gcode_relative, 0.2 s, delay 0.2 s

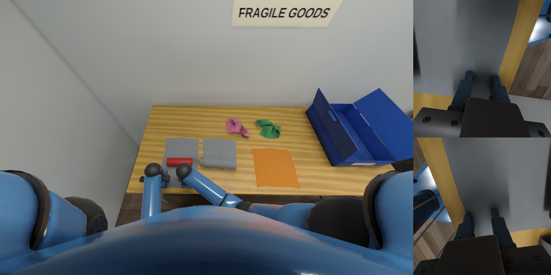R 309 106 13, 1 0 -100, 100 -2 1, 32. L 309 248 13, 0 0 -100, -100 2 0, 32. Base. Head 0 58. Camera 98 -1 867, 53 0 -85, 0 -100 0

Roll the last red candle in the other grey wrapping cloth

T1 G91 G1 X0.0 Y0.0 Z0.0 A0.0 B0.0 C0.0 S28.8
T2 G91 G1 X0.0 Y0.0 Z0.0 A0.0 B0.0 C0.0 S27.9
